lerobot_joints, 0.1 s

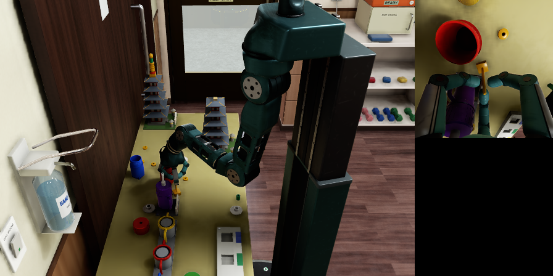R joints 57 4 97 16 -69 153, 302 -302 796, -5 4 -100, -84 53 7, 17, tips 0 -17 137, 14 8 136, -14 8 136. Torso joints 716. Base. Camera 431 860 1808, -18 -80 -57, -97 23 -1
{"j1.pos": 57.4, "j2.pos": 4.3, "j3.pos": 97.4, "j4.pos": 15.9, "j5.pos": -69.0, "j6.pos": 153.5, "grip.pos": 11, "thumb_x.pos": 0.0, "thumb_y.pos": -16.7, "thumb_z.pos": 136.7, "index_x.pos": 14.1, "index_y.pos": 8.1, "index_z.pos": 136.3, "middle_x.pos": -14.5, "middle_y.pos": 8.3, "middle_z.pos": 136.2, "t1.pos": 715.6, "forward.pos": 0.0, "left.pos": 0.0, "turn_left.pos": 0.0}

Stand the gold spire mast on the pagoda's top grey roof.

{"j1.pos": 57.4, "j2.pos": 4.1, "j3.pos": 94.1, "j4.pos": 16.4, "j5.pos": -65.4, "j6.pos": 152.3, "grip.pos": 11, "thumb_x.pos": 0.0, "thumb_y.pos": -15.2, "thumb_z.pos": 136.7, "index_x.pos": 14.0, "index_y.pos": 8.6, "index_z.pos": 136.0, "middle_x.pos": -13.6, "middle_y.pos": 8.0, "middle_z.pos": 136.3, "t1.pos": 715.6, "forward.pos": 0.0, "left.pos": 0.0, "turn_left.pos": 0.0}
